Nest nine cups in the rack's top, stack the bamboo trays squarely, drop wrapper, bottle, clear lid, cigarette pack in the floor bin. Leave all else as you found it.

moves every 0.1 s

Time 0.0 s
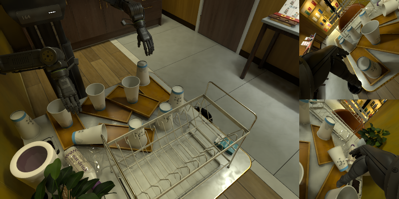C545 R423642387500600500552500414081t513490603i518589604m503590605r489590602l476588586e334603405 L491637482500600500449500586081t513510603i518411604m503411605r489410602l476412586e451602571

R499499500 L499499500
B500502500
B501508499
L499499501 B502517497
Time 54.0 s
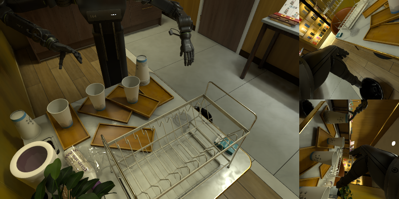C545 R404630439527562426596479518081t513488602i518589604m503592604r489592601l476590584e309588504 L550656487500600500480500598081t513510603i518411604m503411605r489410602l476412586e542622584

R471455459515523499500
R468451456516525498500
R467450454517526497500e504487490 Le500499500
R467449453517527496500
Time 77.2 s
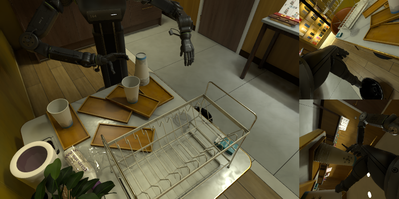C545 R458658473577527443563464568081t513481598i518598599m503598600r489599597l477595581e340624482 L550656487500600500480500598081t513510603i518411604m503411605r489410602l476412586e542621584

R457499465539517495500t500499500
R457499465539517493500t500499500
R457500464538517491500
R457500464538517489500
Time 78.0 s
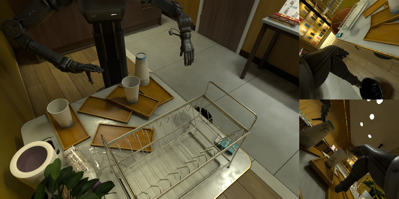C545 R428660449569560458560421485081t513480598i518598599m503598600r489599597l477595580e324611487 L550656487500600500480500598081t513510603i518411604m503411605r489410602l476412586e542621584

R456502463534517480500
R455502464534517479500
R456502464533517477500
R455503465532517476500
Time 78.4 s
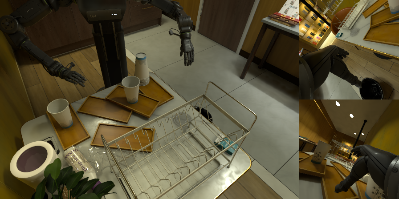C545 R413660436576557468533425443081t513480598i518598599m503598600r489599597l477595580e321607489 L550656487500600500480500598081t513510603i518411604m503411605r489410602l476412586e542621584

R456504465530517474500
R455504465528517472500
R456504465527517471500
R456504466526517470500
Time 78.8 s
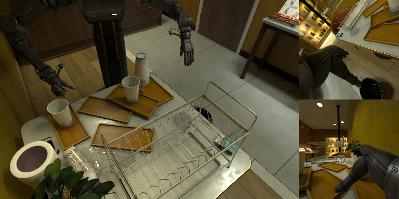C545 R398661424586542470498445417081t513480598i518598599m503598600r489599597l477595580e320607491 L550656487500600500480500598081t513510603i518411604m503411605r489410602l476412586e542621584

R456505466524516468500e504504497
R457505466523517467500e506505495
R458506466521517466500
R463507467519516467500
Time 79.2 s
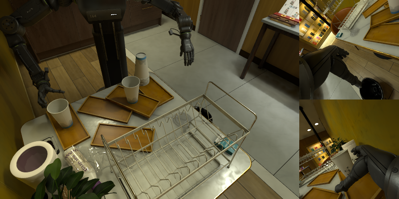C545 R383662412591517461465478409081t513480598i518598599m503598600r489599597l477595580e322608490 L550656487500600500480500598081t513510603i518411604m503411605r489410602l476412586e542621584

R478511471514513474500
R495514477509508483500
R505513486
R506508493502502497500
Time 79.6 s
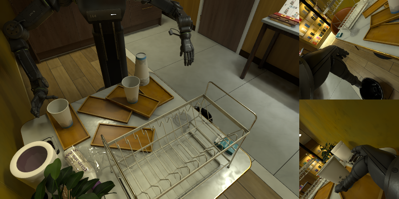C545 R378665403588500453453500412081t513480598i518598599m503598600r489599597l477595580e326613487 L550656487500600500480500598081t513510603i518411604m503411605r489410602l476412586e542621584

hold
hold
hold
hold
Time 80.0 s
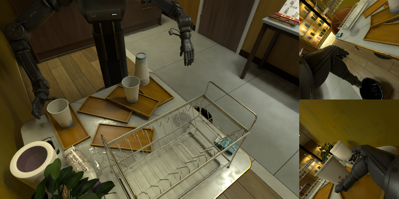C545 R379666402588500452452500412081t513480598i518598599m503598600r489599597l477595580e327614486 L550656487500600500480500598081t513510603i518411604m503411605r489410602l476412586e542621584

hold
hold
hold
R501499501
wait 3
R508499497t499503502i500497502m500497502r500497502l500496503
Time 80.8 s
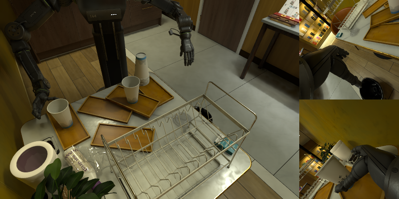C545 R379666402588500452452500412081t513480598i518598599m503598600r489599597l477595580e327614486 L550656487500600500480500598081t513510603i518411604m503411605r489410602l476412586e542621584

R516499492t499505503i500495503m500496503r500495503
R525499486
R531499483t500501500i500498501m500499500
R534499481t501501500m500499500e524509483
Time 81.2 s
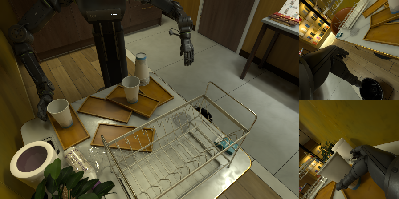C545 R388666397588500452452500412081t512484601i518593602m503594603r489594600l477590584e332616483 L550656487500600500480500598081t513510603i518411604m503411605r489410602l476412586e542621584

R535499482e525508483
R530499484
R524499487
R515499492
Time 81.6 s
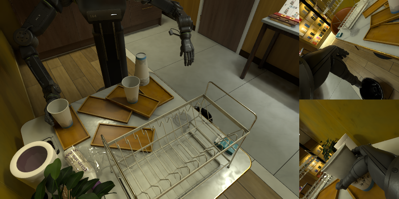C545 R398666392588500452452500412081t513485601i518593602m503594603r489594600l477590584e339619479 L550656487500600500480500598081t513510603i518411604m503411605r489410602l476412586e542621584

R507499497499501500500
hold
hold
R499499501500500500500
hold
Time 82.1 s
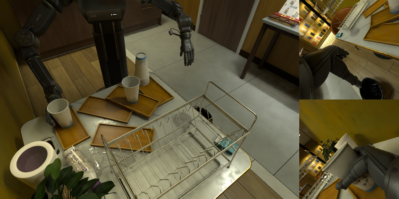C545 R399666391587500451451500413081t513485601i518593602m503594603r489594600l477590584e341620478 L550656487500600500480500598081t513510603i518411604m503411605r489410602l476412586e542621584

Rt500505503i500494503m500495503r500495502l500494504
Rt499510504i500489504m500489503r500489502l500490506
Rt500511503i500488503m500488502r500489502l500490505
Rt500510502i500491501m500488500l500496502
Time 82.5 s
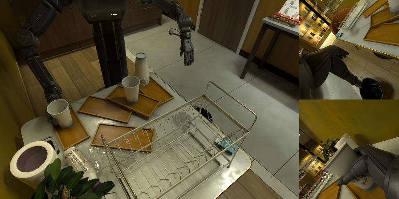C545 R399666391587500451451500413077t513493604i518583605m503582606r489583602l477580590e341620478 L550656487500600500480500598081t513510603i518411604m503411605r489410602l476412586e542621584

R500500501t500499500i500499501m500503500r500497500l500501500
Rt500502501i500498501m500505500
Rt500508502i500494502m500503500
Ri500493501
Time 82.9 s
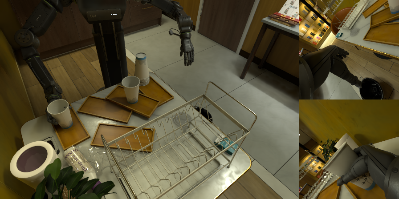C545 R399666391587500451451500413079t512493604i518584606m503584606r490581602l477581589e341620478 L550656487500600500480500598081t513510603i518411604m503411605r489410602l476412586e542621584

Rt500513503i499491501m500496500r500497500l500498501
Ri499490501m500496500r500496500
Rt501510502l500498501
Ri500491501
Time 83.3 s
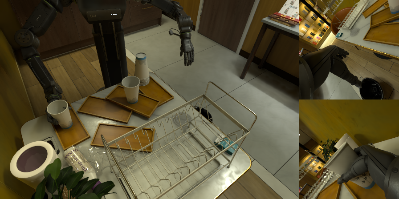C545 R399666391587500451451500413072t513496605i517582605m503580606r490578602l477579590e341620478 L550656487500600500480500598081t513510603i518411604m503411605r489410602l476412586e542621584

hold
Rr500497500
hold
hold
Rt500508501i500492501m500498500l500498501
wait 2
Rt499507501i500492501m500499500r500497500
hold
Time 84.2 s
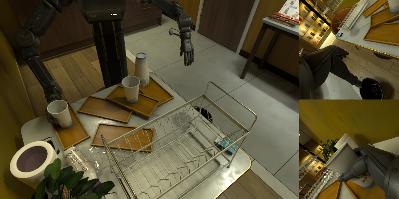C545 R399666391587500451451500413066t513500606i518578606m503578606r490576602l477577591e341620478 L550656487500600500480500598081t513510603i518411604m503411605r489410602l476412586e542621584

hold
R499486501499499502500
R499471501498498505500
R499451500493494514500
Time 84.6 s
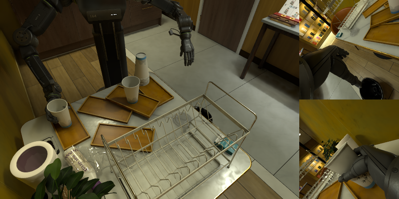C545 R399662391588501452452498412065t512500606i518577606m503578606r489575602l477577591e339618478 L550656487500600500480500598081t513510603i518411604m503411605r489410602l476412586e542621584

R500437500488489523500e470459501 L499499501
R500427501483485530500e469453503
R503425503479483534500t501507501i499495500m500499500r500498501e472452505
R509431509475482536500e478458506
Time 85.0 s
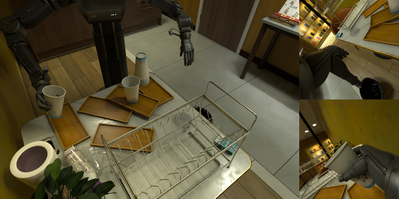C545 R400641391590522463470471409064t512501606i518576606m503578606r489575602l477577591e328603479 L550656487500600500480500598081t513510603i518411604m503411605r489410602l476412586e542621584

R518441517473482536500
R528456527471482534500
R538469536469481533500t500506500i500494500r500499500l500499500
R547482544468481530500
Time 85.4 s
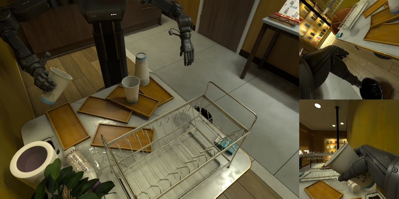C545 R408625399583547470507437422063t513502606i517576606m503577606r489574603l477576591e323594481 L550656487500600500480500598081t513510603i518411604m503411605r489410602l476412586e542621584

R553490549466481528500t500506500m500499500l499499500e502498497
R556496553465482526500t500507500i500494500m500498500l499499500e506504494
R558498554464482525500t500508500l500498500e510507491
R558500555463482523500i500493500m500498499e514509488
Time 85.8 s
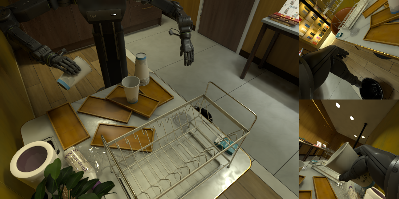C545 R425623415572560464544421457060t512503605i517575605m503576606r489574603l477574591e325595480 L550656487500600500480500598081t513510603i518411604m503411605r489410602l476412586e542621584

R558499555462482520500t500508500i500492500m500498499l500498500e518507484
R557501556462482518500t501508500m500498500e522506481
R557501556461482516500t501509500i500492500m500498500l500498500e528500476
R557501556460482514500t500506500i500494500m500499500
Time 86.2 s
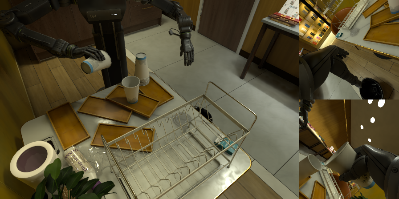C545 R445623433567556452566425504058t513503605i517574605m503574605r489574603l477572591e331596474 L550656487500600500480500598081t513510603i518411604m503411605r489410602l476412586e542621584

R557501555459482513500t500504500i500495500
R556501555458482510500t500502500i500496500m500501500
R555502554458482508500t500501500i500497500r500500499
R554502553457482506500t500501500i500498500
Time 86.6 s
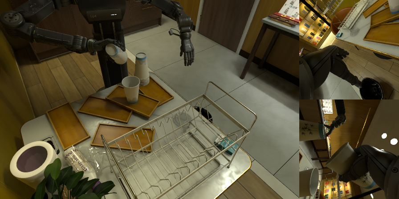C545 R464623451572539442569448551060t513502605i517574605m503574605r489573602l477571591e346594464 L550656487500600500480500598081t513510603i518411604m503411605r489410602l476412586e542621584

R553502552457482504500t500501500i500499500m500501500
R552502551458483501500t500501500r500499500
R549503548461483499500
R538506539469487498500t500501500
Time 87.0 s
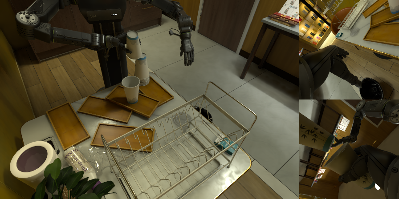C545 R483624468583512445556484581062t513501604i517574605m503575605r489573602l477571591e367591457 L550656487500600500480500598081t513510603i518411604m503411605r489410602l476412586e542621584

R526508528478491498500t500501500
R514507516487495499500t500501500
hold
hold
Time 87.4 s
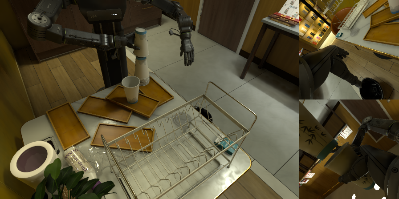C545 R491626476587500451549500587063t513500604i517574605m503575605r489573602l477571591e377592456 L550656487500600500480500598081t513510603i518411604m503411605r489410602l476412586e542621584

hold
R499499501
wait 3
Ri500499500
hold
R497499501
hold
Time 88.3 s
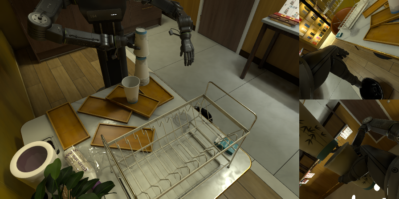C545 R491626476587500451549500587063t513499604i517575605m503575605r489573602l477571591e377592456 L550656487500600500480500598081t513510603i518411604m503411605r489410602l476412586e542621584

hold
hold
hold
R500512499498499498500
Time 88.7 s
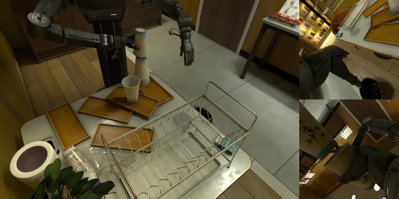C545 R490626476587500451549500587064t513499604i517575605m503575605r489573602l477571591e377592456 L550656487500600500480500598081t513510603i518411604m503411605r489410602l476412586e542621584

R500525498496499497500e503520503
R500539498e507528505
R499547500e510528506
R499551501e512531508
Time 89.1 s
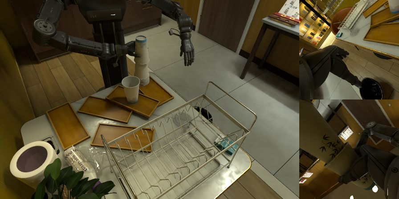C545 R491639475588496452548502588064t513499604i517575605m503575605r489573602l477571591e378600457 L550656487500600500480500598081t513510603i518411604m503411605r489410602l476412586e542621584

R499552502e513530509
R498547501e513524508
R498541501e512521508
R499532501500500500500e507520508
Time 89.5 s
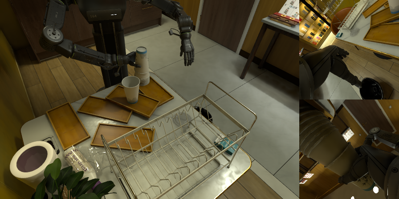C545 R491654475588495452548502588066t511498604i517576605m503575605r489574602l477572591e383609460 L550656487500600500480500598081t513510603i518411604m503411605r489410602l476412586e542621584

R499526501e502521509
R499516501r500499500e499516507
Rt504509501i501494501m500498500r500499500
R499504500t505514502i501491501m500497500
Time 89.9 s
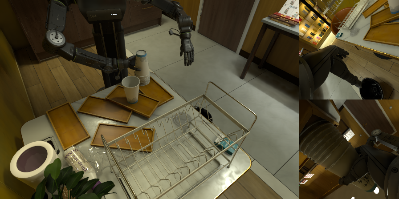C545 R491660475588496452548502588069t510496604i517579605m503576605r489575602l476574591e383614462 L550656487500600500480500598081t513510603i518411604m503411605r489410602l476412586e542621584

Rt505516502i501489501m500496500l501497501
hold
Ri500488501
Rt502508501i500494501m500498500r500499500l500498500
R498499501t499500500i499500500m500501500r499500500l500500499
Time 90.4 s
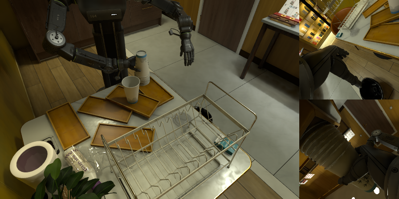C545 R491660475588496452548502588070t511496604i518580605m503577605r489576602l477574591e383615463 L550656487500600500480500598081t513510603i518411604m503411605r489410602l476412586e542621584

Rt500499500i500501500r500501500l500501500
R497498502t500498500i500501500m500502500r500502500l500500501
R492498505t500498500i500501500m500502500r500502500l500500501
R483497510t500498500i500502500m500503500r500503500l500502500
